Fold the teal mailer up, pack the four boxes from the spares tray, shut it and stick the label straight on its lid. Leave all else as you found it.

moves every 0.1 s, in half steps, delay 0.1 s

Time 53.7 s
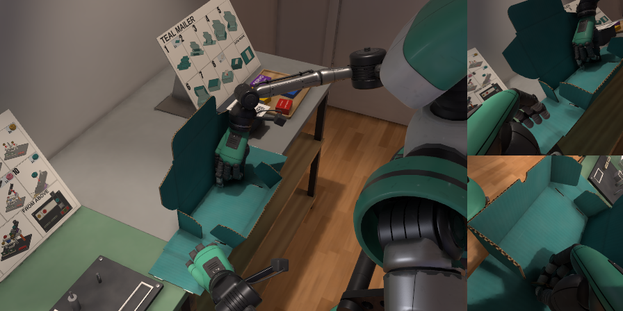C540 R502718489507596526456526414000t516544624i522556620m503559616r487606621l473589609e586657521 L491711400502590543556535425050t515486624i521421625m504420625r488420622l473418609e554666297

L490528449520488468500e543522505
L490528449518488469500
L490528449518488469500
L492528448520488468500
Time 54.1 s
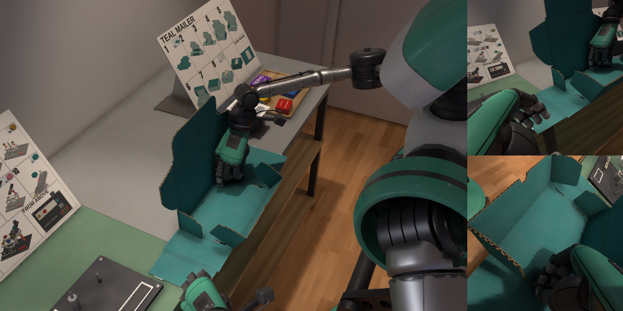C540 R502718489507596526456526414000t516544624i522556620m503559616r487606621l473589609e586657521 L490716390517581556569531435050t515486624i521421625m504420625r488420622l473418609e563669298

L492528448520490468500
L492526453516490470500
L495518471511494481500
hold
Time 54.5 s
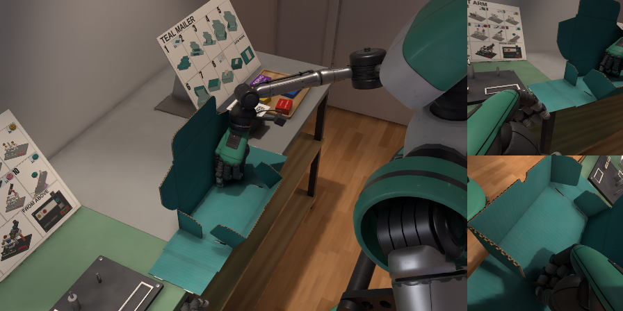C540 R502718489507596526456526414000t516544624i522556620m503559616r487606621l473589609e586657521 L489721379528567568580523445050t515486624i521421625m504420625r488420622l473418609e568674301

L496502502
hold
hold
Lt500503501i500496501m500499500r500502500
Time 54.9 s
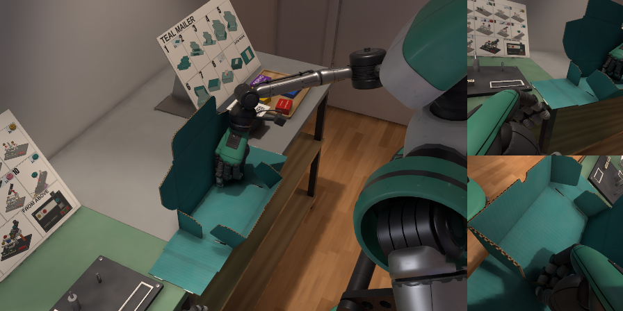C540 R502718489507596526456526414000t516544624i522556620m503559616r487606621l473589609e586657521 L489721378529565570581522446050t515486624i521421625m504420625r488420622l473418609e568675301

Lt500511501i501487501m501492501r500515494l501507500
Lt500519500i501482501m501482501r501531479l503525492
Lt500522498i502478498m502477500r502538456l506541472
Lt500517498m502481499r502525453l505535455
Lr501510470l503518462
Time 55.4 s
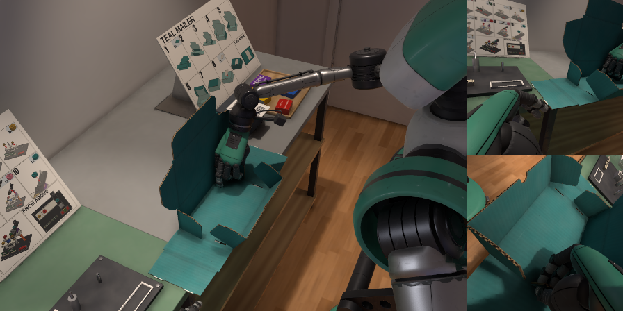C540 R502718489507596526456526414000t516544624i522556620m503559616r487606621l473589609e586657521 L489721378529565570581522446085t515503625i523402626m505404627r489451600l476444601e568675301

hold
Lr501500498
Lr501500498l501500498
Ll501500498
Lr500500498
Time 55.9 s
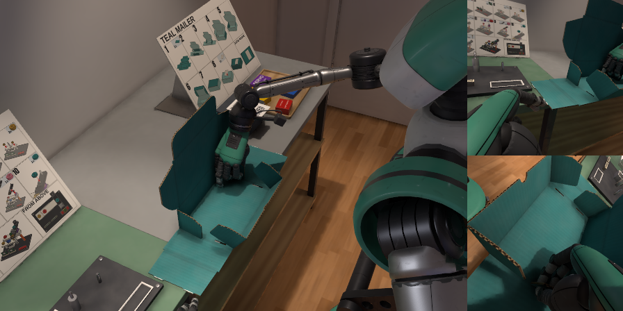C540 R502718489507596526456526414000t516544624i522556620m503559616r487606621l473589609e586657521 L489721378529565570581522446096t515512623i523395624m506394625r491461569l479462562e568675301

hold
Ll500500499
Lr500499499
hold
Lr500499499l500499499
hold
L496504502501498497500
L495522503511498490500
L492544502522500482500
L489556501529500478500e479548542
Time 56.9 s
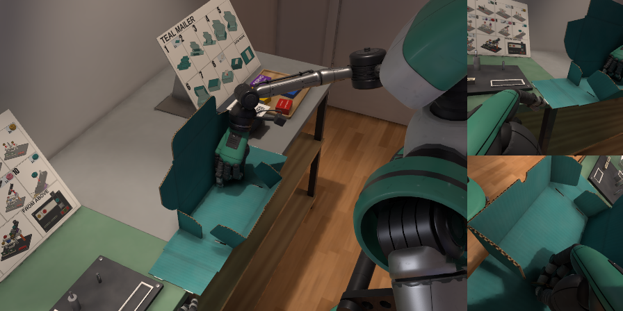C540 R502718489507596526456526414000t516544624i522556620m503559616r487606621l473589609e586657521 L489723378530562572582521447096t515512623i524395624m506394625r491460567l479461560e568676302

L488558504529498478500e474546547
L497550517528500479500e479544547
L505542531529500481500e481540547
L510536538527500482500e484538548
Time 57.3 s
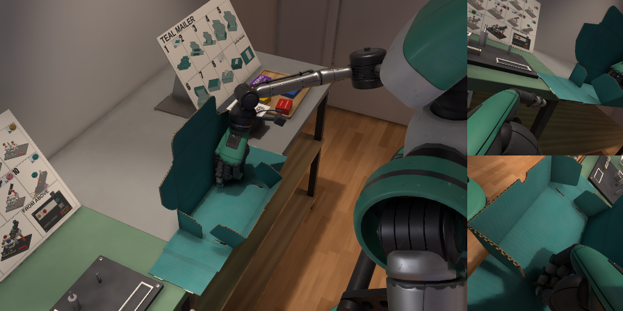C540 R502718489507596526456527414000t516544624i522556620m503559616r487606621l473589609e586657521 L488733379538540583585519452096t515512623i524395624m506394625r491460567l479461560e563686312

L509534540527502482500e485534550
L515524548521502485500
L519512560515502490500
L522504565512502492500
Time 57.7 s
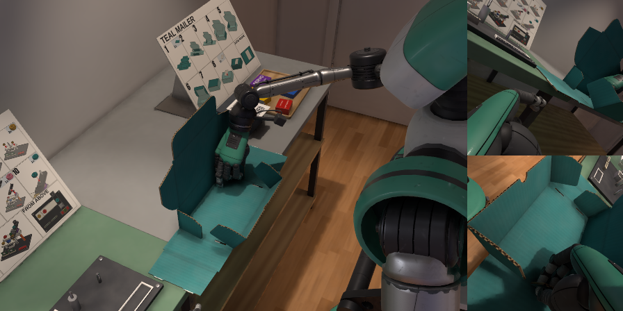C540 R502718489507596526456526414000t516544624i522556620m503559616r487606621l473589609e586657521 L491738387543519589587518454096t515512623i524395624m506394625r491460567l479461560e561693322

L522502565510502493500
L523500567507502496500
L521496568
L514476549
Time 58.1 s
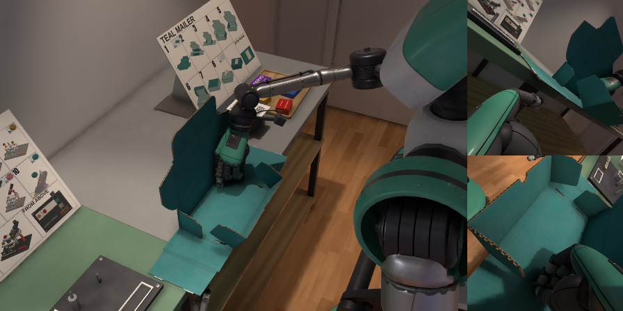C540 R502718489507596526456526414000t516544624i522556620m503559616r487606621l473589609e586657521 L496738400545510589587518454096t515512623i524395624m506394625r491460567l479461560e563697328

L504454521497500499500e516488474
L496450502487500505500e511476454
L494458501477500512500e505470448
L493464504471498517500e501466448
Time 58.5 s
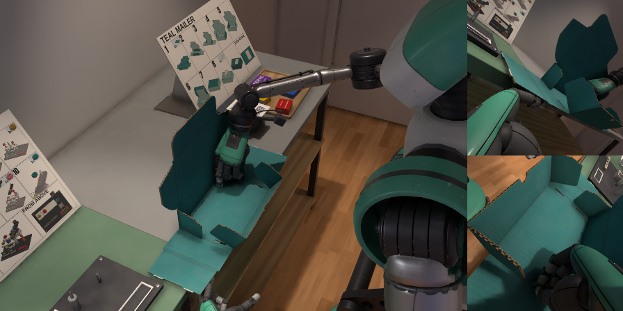C540 R502718489507596526456526414000t516544624i522556620m503559616r487606621l473589609e586657521 L498731406545514588587517453096t515512623i523395624m507394625r491460567l479461560e566695324

L494468505469498518500
L493470508469498518500i501499500
L492474511469498518500
L491476513471498517500
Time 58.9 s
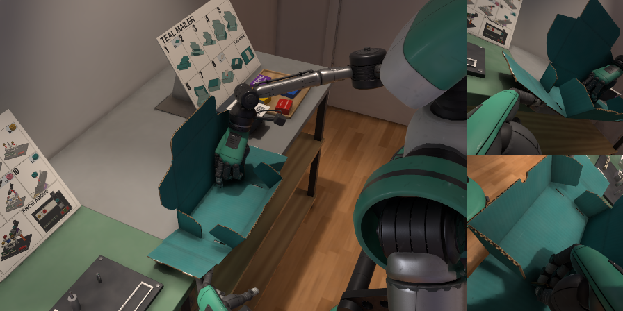C540 R502718489507596526456527414000t516544624i522555620m503558616r487606621l473589609e586657521 L497725407541538583585517451096t515512623i523395625m507394625r491460567l479461560e565688314

L492476515471496517500i502498499
L493478517469494518500i502497499
L496478518469494518500i502496499
L496482518474494515500i502494498e426424464
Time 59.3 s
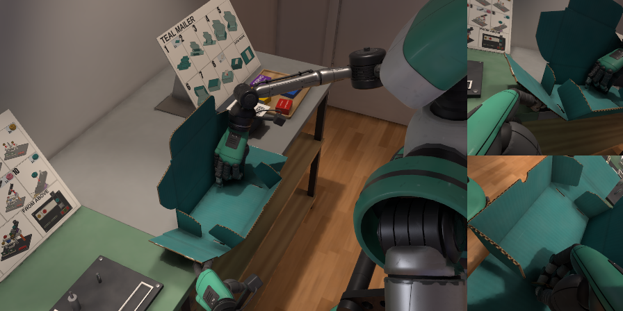C540 R502718489507596526456527414000t516544624i522556620m503559616r487607621l473589609e586657521 L496721409532560574585517450096t515512623i523398625m507394625r491460567l479461560e557677304

L498482523479494513500e465468489
L498484523481492512500e515524512
L497482524478490514500i502497499e545564531
L492484524474488515500e547574544
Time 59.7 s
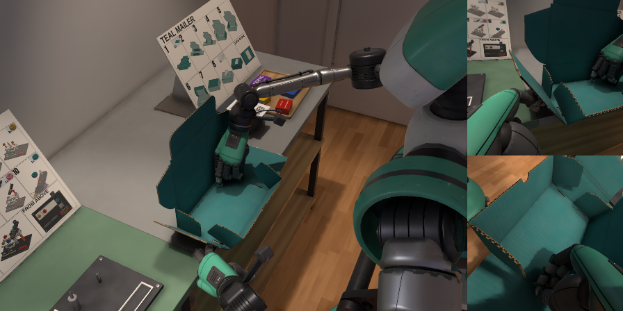C540 R502718490507596526456527414000t517544624i522556620m503558616r486607621l473589609e586657521 L495717412522574564585517451096t515512623i523394624m507394625r491460567l479461560e550670300

L490490516480490510500
L493496508
hold
L496502502500500500500
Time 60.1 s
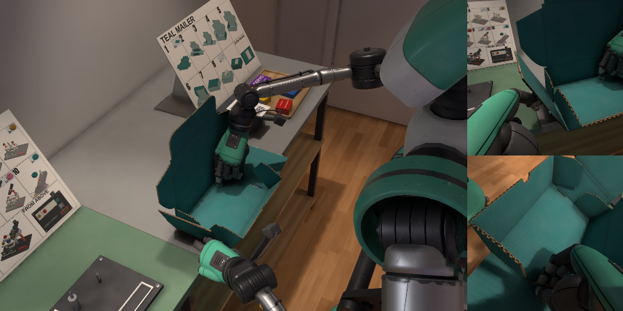C540 R502718490507596526456526414000t516544624i522556620m503559616r486607621l473589609e586657521 L494715415513582555587517454096t515512623i524393624m507394625r491460567l479461560e556680306

Li501499500
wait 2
Li501499500
hold
Li501500500
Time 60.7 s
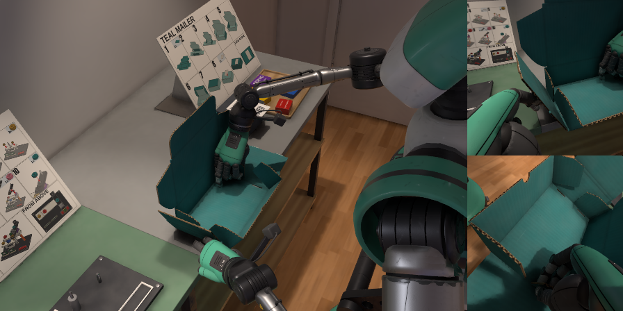C540 R502718490507596526456526414000t517544624i522556620m503558616r486607621l473589609e586657521 L494715415512582555587517455096t515512623i524393624m507394625r491460567l479461560e556680306

hold
hold
hold
Li500499500
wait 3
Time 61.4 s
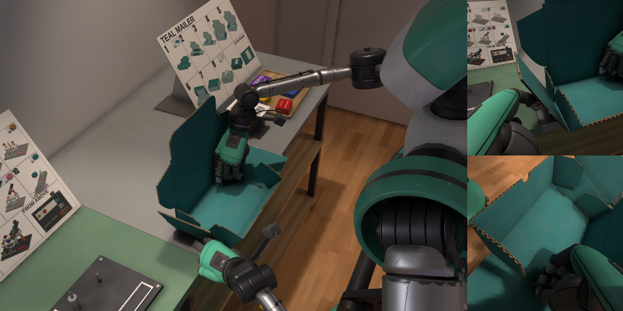C540 R502718490507596526456526414000t517544624i522556620m503559616r486607621l473589609e586657521 L494715415512582555587517455096t515512623i523394624m507394625r491460567l479461560e556680306

hold
Li501500500
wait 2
Li502500500
L498500505498500501500t500498501i502502501m500502500
L497496517490496503500
L497490529480490505500i501503501
L494484537475486508500
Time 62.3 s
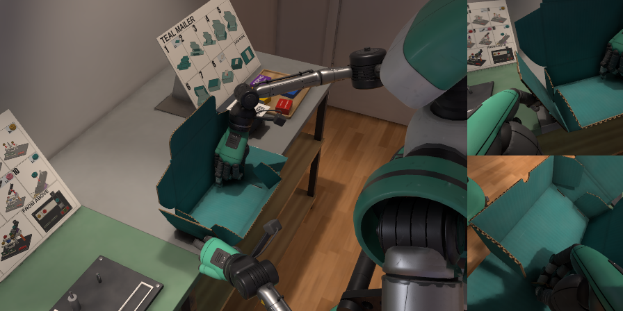C540 R502718490507596526456526414000t517544624i522556620m503558616r486607621l473589609e586657521 L494715416510585552588517456096t515511623i524396625m506396625r491460567l479461560e557682308

L495484538474484511500
L498486537476482510500i501498499
L501488533479480506500
L503490532480480505500i502497499
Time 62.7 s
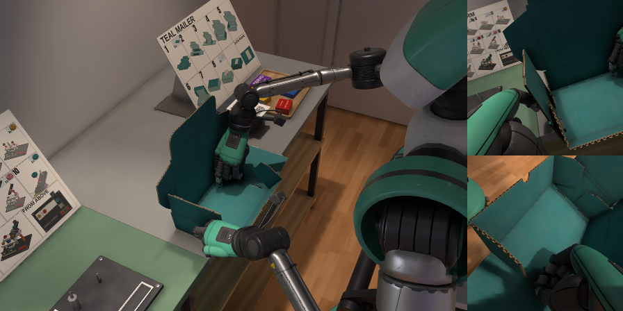C540 R502718490507596526456526414000t517544624i522556620m503559616r486607621l473589609e586657521 L493712422499593538592516464096t515510624i523399625m507396625r491460567l479461560e557692321

L503490532481480507500i502497499
L500488531486478512500i502498499
L495486530488476517500i501500500
L491484527490476521500i501502501
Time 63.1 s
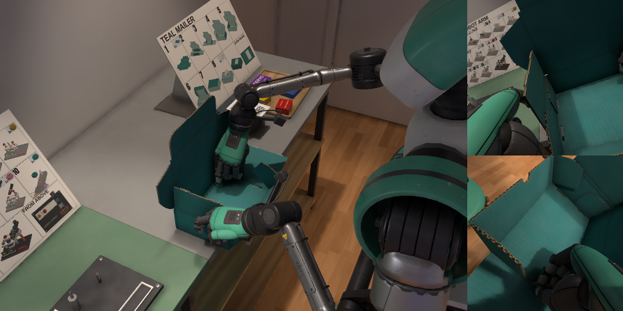C540 R502718490507596526456526414000t517544624i522556620m503558616r486607621l473589609e586657521 L493710427488596526596518478096t515510624i523397625m507396625r491460567l479461560e556699335

L489482528491478522500i501504502
L489480532488490526500i502504501
L489482537486502530500t501500500i502504501e474502524
L494488532483514524500i503502500
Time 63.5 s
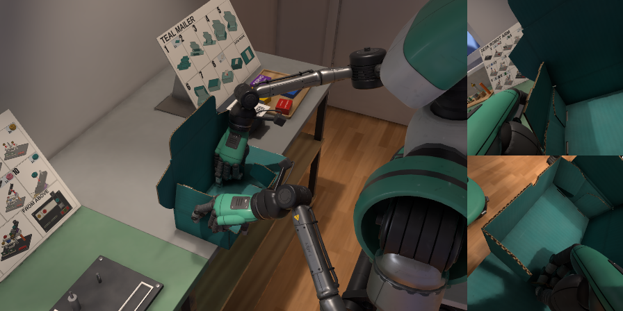C540 R502718490507596526456526414000t517544624i522556620m503558616r486607621l473589609e586657521 L491706431469594516593533487096t514511623i522401626m507396625r491460567l479461560e556702345

L498496528485524514500i504498499
L501502524486530507500i504495498
L502506521487532502500t502498501i505493498
L501508520487530497500i505492498
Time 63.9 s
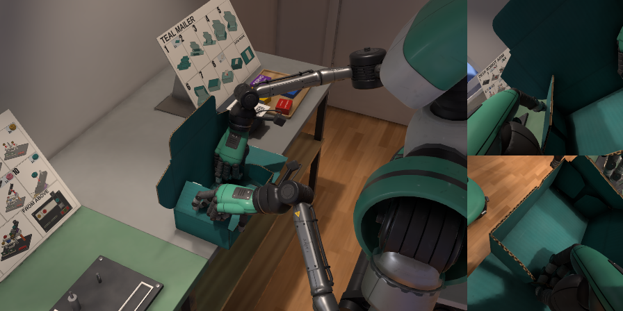C540 R502718490507596526455526414000t517544624i522556620m503558616r486607621l473589609e586657521 L490704435462592512586540470096t514512623i522403627m507396625r491460567l479461560e550701345

L499510516487530496500i504492497
L498514514485526496500i502495498
L496516511483522497500t500495501i499501500m500503500r500500498l500500499
L496516511482518496500t499490502i499504501m500505500r500500497l500500497
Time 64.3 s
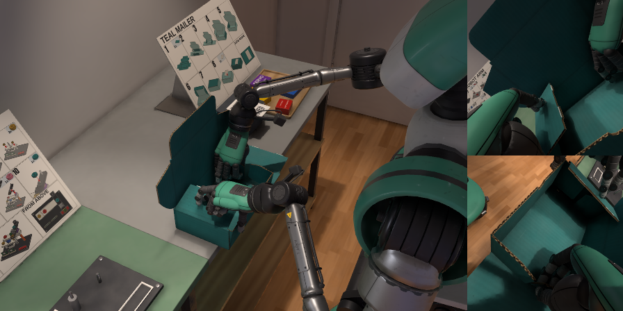C540 R502718490507596526456526414000t517544624i522556620m503558616r486607621l473589609e586657521 L491706438465593510580535451096t516511623i525397625m507396625r491460567l479461560e545699342

L496516509480516497500t499491502l501500497
L496516504479512497500i500504500m500505500r500500497
L495514503478506500500t499496501m500503500r499500497l501500497
L494514501479504502500t499499500i501500499m500501500
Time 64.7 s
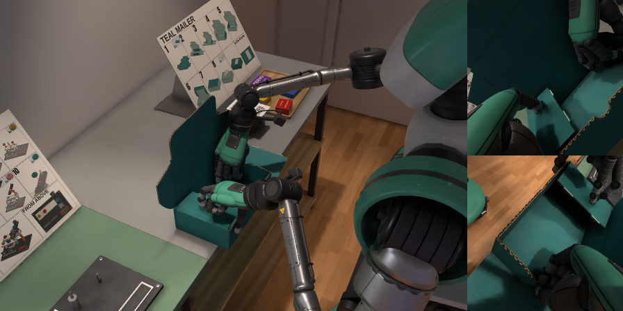C540 R502718490507596526456526414000t517544624i522556620m503558616r486607621l473589609e586657521 L491708438467594500575526439087t516505625i523403627m506402625r491460563l480461557e540698344

L493514499479504502500t499500500i501498499r499499498l500499498
L492512493486514503500t499501500m500499500l499499500
L492508488492526502500r500499501
L492508484498532501500t499500500i500497498m500499500r500500502l500500502
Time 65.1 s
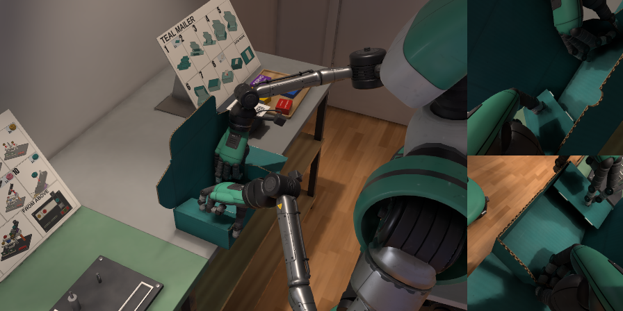C540 R502718490507596526456526414000t516544624i522556620m503559616r486607621l473589609e586657521 L490710437464593491570520431088t516507625i523404627m506402625r490459561l479460555e537697346

L492506484498532501500e480472438
L492506484501532502500r500500502l501500502
L490506485501532502500t499500500
L490506485500532500500i501499499
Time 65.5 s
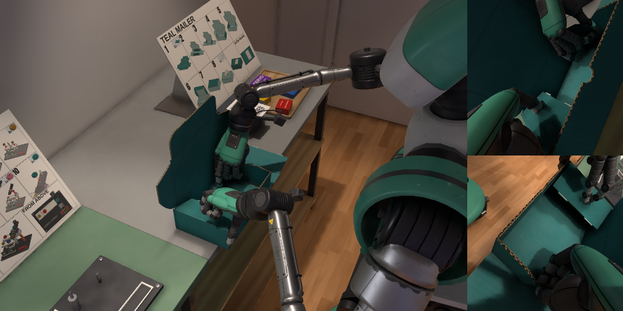C540 R502718490507596526456526414000t517544624i522556620m503558616r486607621l473589609e586657521 L489710434461592500552521417090t515506625i523402627m506401625r490459563l479460557e534692334

L491506487498530501500t500504499i501494498m500495500r500500502l500500502
L494506492500520500500i501493498m500494500
R496502502500500500500 L498502505499494498500i501493498
Li501495498m500498500r500501501l500501501
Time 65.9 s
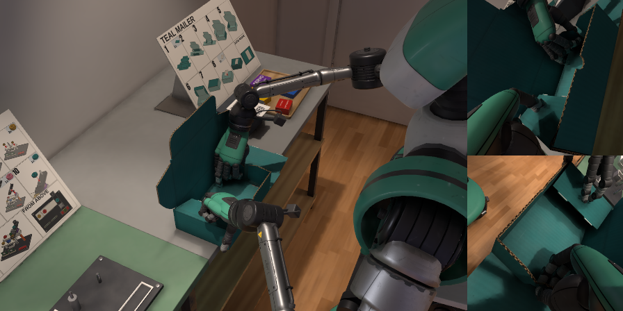C540 R502718490507596526456526414000t517544624i522556620m503558616r486607621l473589609e586657521 L488711432461592506537522410096t515509624i523397625m506396625r490459565l478460559e531685326

Rr501498501 Lm500501500
L500500500500498500500
hold
Ri499488495
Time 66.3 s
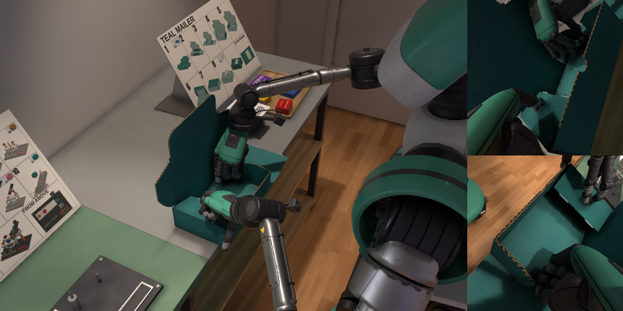C540 R501718490506596526456526414000t517545623i522557620m503557616r487608622l473589609e586657521 L488711433461592504542521412096t515510624i524395625m506395625r490460566l478461560e532687328

Lm500502501
R503506501501500497500r500499500
R505516502502500495500 Li500499500
R506524504503502492500 Lm500502500
R509524504
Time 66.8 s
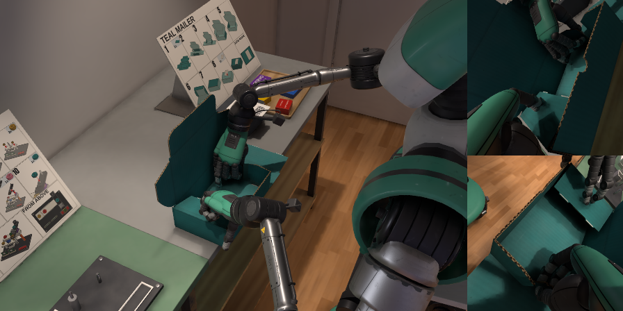C540 R501718490507596526456527414000t517545623i522557620m503557616r487607621l473589609e586657521 L488710433461592504542522412096t515510624i524395624m506395626r490460566l478461560e532687328

Lm500503500
Rr500498502 Li500501500
R506524504504500491500r501497502 Li500502500m500504500
Rr501496503
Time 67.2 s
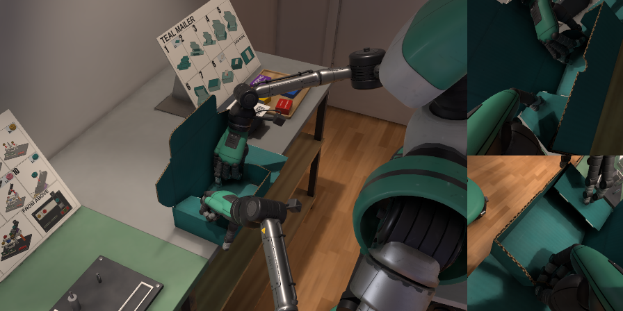C540 R501718490507596526455526414000t517545623i522556620m503557616r487608621l473589609e586657521 L488710433461592504542522412096t515510624i524394624m506394625r490460566l478461560e532687328

Li500502501m500504501
R507524505 L497504499499502498500i500503501
L496506496499510498500i500502501
L495506494497514499500i500502501
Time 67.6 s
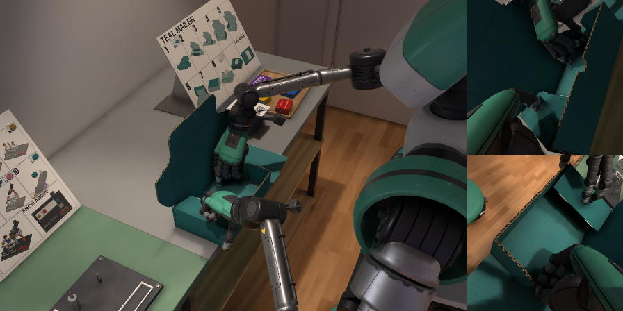C540 R501718490506597525455525414000t517545623i522556620m503557616r488607622l473589609e586657521 L488711433461592504541522412096t515510624i524395624m506395625r490460566l478461560e532687328

hold
L497504499
Li500503501m500505501
hold
L497506499499504498500t500497501i500505501m500506500
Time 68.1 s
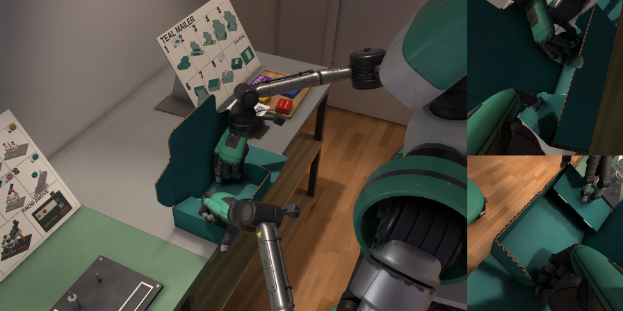C540 R501718490506597525455525414000t517545623i522556620m503557616r488607623l473589609e586657521 L488711432461592506536521409096t515510624i524395625m506395625r490460566l478461560e531685325

L494506501501516493500t500491501i500510501m500510500
L489506501504528489500t500488501i500513501m501512500
L487506500504534487500t500489500i500513500m501513500
L487508500504536487500t500491499i500512500m501513500
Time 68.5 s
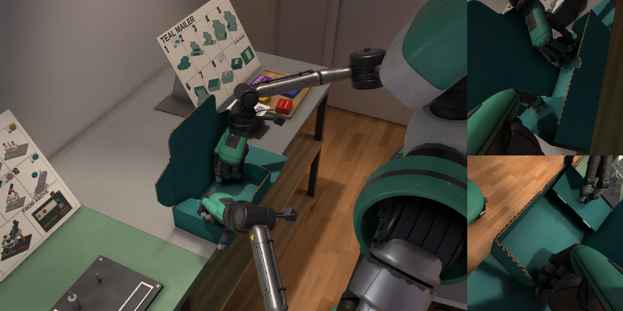C540 R501718490506597525455525414000t517545623i522556620m503557616r488607623l473589609e586657521 L487711433465593511528522406086t515502625i524402625m506400625r490460566l478461560e528681323

L487508500504534487500t500491499i500498500m500499500
L485506501504534489500t500493500i500499500m500501500
L486506503503534487500t500494500i500504500m500503500r500500499l501499499
L485504505503534487500r500499498l501499498
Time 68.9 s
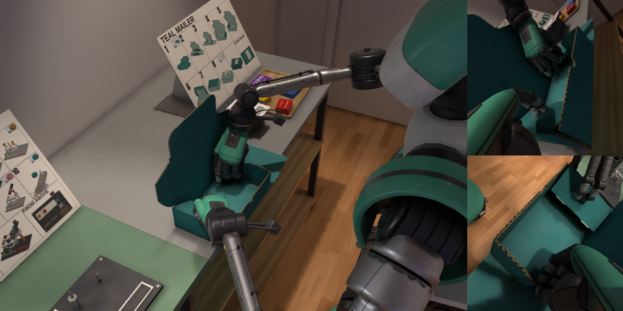C540 R501718490506597525455525414000t517545623i522557620m503557616r488607623l473589609e586657521 L485712433476595522506524403071t515491624i524406625m506404625r490460566l478461560e522673319

L487504505500534487500t500496500i500508500m500507500
L489504505498534487500t500496500i500508500m500506500r500499498l500500498
L490504507500534487500t500496500m500506500
L490506507500536487500t500496500i500507500m500505500r500500499
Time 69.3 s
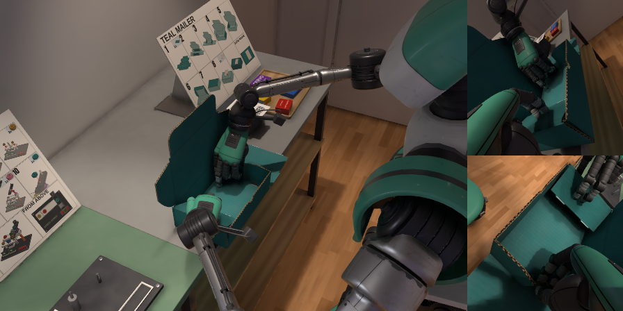C540 R501718490506597525455525414000t517545623i522556620m503557616r488607623l473589609e586657521 L484712434490596527485525404061t515487624i524412625m506410625r490459564l479460558e517671323

L488504508501536488500t500496499i500507500m500505500
L490504507499532489500
L494504505499518494500t500496500i500507500m500504500
Lt500497500i500507500m500504500
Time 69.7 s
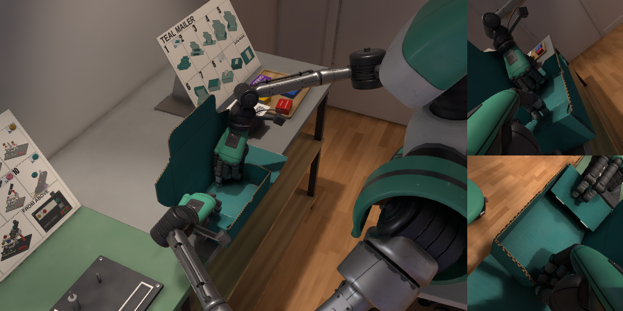C540 R501718490506597525455525414000t517545623i522556620m503557616r488607623l473589609e586657521 L483712435505596528464528411051t515482624i524416625m506415625r490459563l479461557e514673332

Lt500497500
Lt500506500i500503500r500500502l500500502
Li500503500m501505501
Li500504500r500500502
